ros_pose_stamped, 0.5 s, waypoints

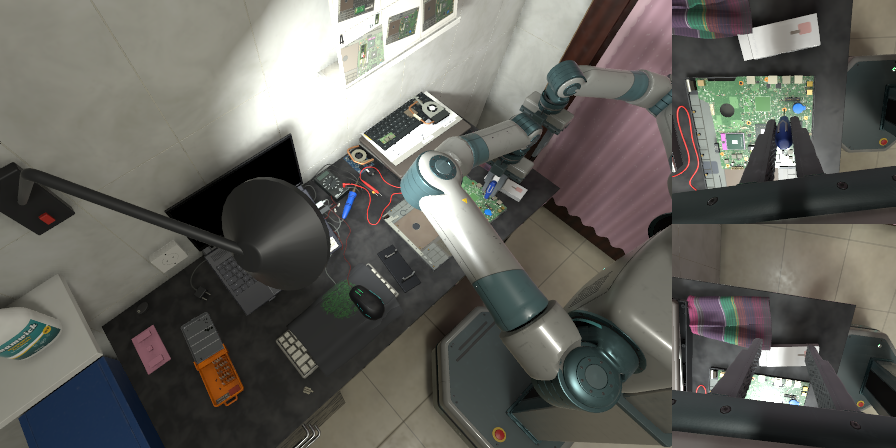R 497 -347 148, 0 0 -100, -100 1 0, 60. L 475 -161 115, 0 0 -100, -100 -10 0, 19. Base. Camera 252 577 1131, 39 -27 -88, -65 -76 -5
right_pose: {position: {x: 0.4967, y: -0.3473, z: 0.1476}, orientation: {x: 0.703, y: -0.711, z: 0.000, w: 0.001}}
right_gripper: {position: 0.0601}
left_pose: {position: {x: 0.4749, y: -0.1613, z: 0.1146}, orientation: {x: -0.741, y: 0.671, z: 0.002, w: 0.001}}
left_gripper: {position: 0.0191}
base: {forward: 0.0000, left: 0.0000, turn_left: 0.000}

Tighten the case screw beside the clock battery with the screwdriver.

right_pose: {position: {x: 0.4969, y: -0.3474, z: 0.1473}, orientation: {x: 0.703, y: -0.711, z: 0.000, w: 0.001}}
left_pose: {position: {x: 0.4769, y: -0.1591, z: 0.1146}, orientation: {x: -0.993, y: 0.120, z: -0.001, w: 0.004}}
left_gripper: {position: 0.0000}
